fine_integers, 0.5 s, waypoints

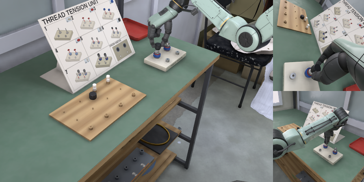R 673 2 95, 0 0 -100, 57 82 0, 11, tips 19 35 150, 21 77 151, 8 54 84, -13 51 75. Camera 4 1029 721, 48 -64 -59, -77 -63 6
67290,194,9528,9353,29971,43,1116,1907,3533,14960,2069,7716,15060,833,5403,8391,-1339,5054,7472

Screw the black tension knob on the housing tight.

67292,219,9518,9360,29972,36,1097,274,3748,14962,3626,7581,15057,830,5401,8400,-1337,5053,7482
